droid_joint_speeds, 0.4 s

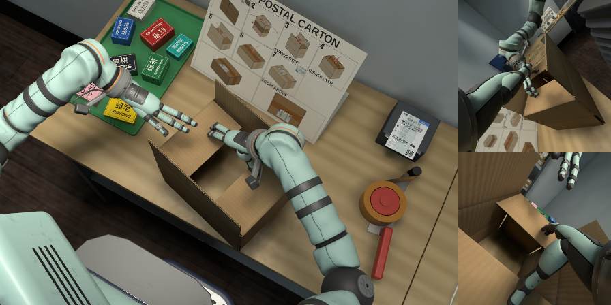R joints 48 29 -50 90 93 -76 0, 437 -6 199, -8 2 -100, 24 97 0, 81, tips 13 -31 89, 18 110 90, 3 111 91. L joints 23 39 -12 111 113 -97 -13, 399 162 275, 5 -21 -98, -16 96 -22, 24, tips 47 -87 63, 22 -118 84, 4 -129 86. Torso joints 397. Base. Camera 90 -176 1245, 31 16 -94, 49 -87 1

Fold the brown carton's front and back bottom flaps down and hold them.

[0.00, 0.00, 0.00, 0.00, 0.00, 0.00, 0.00, 0.00, 0.000, 0.000, 0.000, 0.000, 0.000, 0.000, 0.000, 0.000, 0.000, -0.54, -0.35, 0.24, 0.46, -0.54, 0.49, -0.01, 0.70, 0.000, 0.000, 0.000, 0.000, 0.000, 0.000, 0.000, 0.000, 0.000, 0.000, 0.000, 0.000, 0.000]
